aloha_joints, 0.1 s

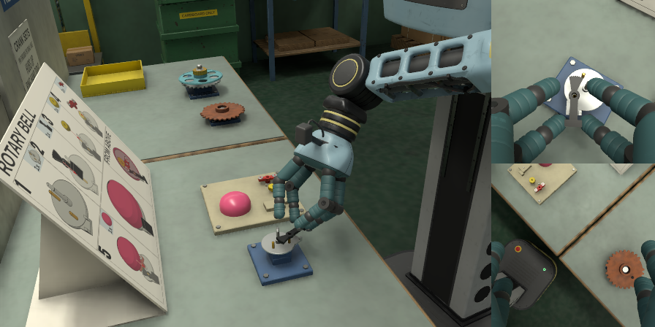R joints -10 95 40 141 -71 79 -72, 359 -218 336, 34 27 -90, 62 -79 0, 112, tips 19 -66 131, 19 66 131, -19 66 131, -19 -66 131. L joints 77 50 -106 115 -150 74 15, 518 217 79, 59 21 -78, 37 -93 3, 22, tips 19 19 131, 19 -19 131, -19 -13 130, -19 14 130. Torso joints 723. Base. Camera 782 702 480, -31 -82 -48, -92 39 -6
[1.349, 0.870, -1.849, 2.005, -2.613, 1.300, 0.253, 0.20, 0.019, 0.019, 0.131, 0.019, -0.019, 0.131, -0.019, -0.013, 0.130, -0.019, 0.014, 0.130, -0.174, 1.667, 0.692, 2.462, -1.241, 1.381, -1.251, 1.00, 0.019, -0.066, 0.131, 0.019, 0.066, 0.131, -0.019, 0.066, 0.131, -0.019, -0.066, 0.131, 0.723, 0.000, 0.000, 0.000]

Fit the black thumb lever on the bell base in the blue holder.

[1.340, 0.865, -1.852, 1.996, -2.623, 1.294, 0.259, 0.19, 0.019, 0.019, 0.131, 0.019, -0.018, 0.131, -0.019, -0.003, 0.126, -0.019, 0.003, 0.126, -0.174, 1.667, 0.692, 2.462, -1.241, 1.381, -1.251, 1.00, 0.019, -0.066, 0.131, 0.019, 0.066, 0.131, -0.019, 0.066, 0.131, -0.019, -0.066, 0.131, 0.723, 0.000, 0.000, 0.000]
